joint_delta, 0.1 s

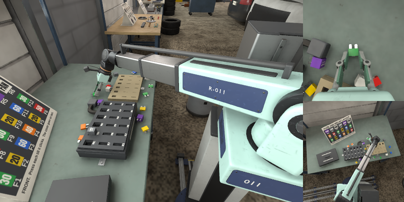R joints 117 81 161 158 28 -70 -72, -238 -772 19, 30 -39 -87, -80 -61 0, 28. Torso joints 709. Base. Camera 379 -245 537, -75 -23 -62, -30 96 0

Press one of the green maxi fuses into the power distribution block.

R500514498498498481522496 B500500500
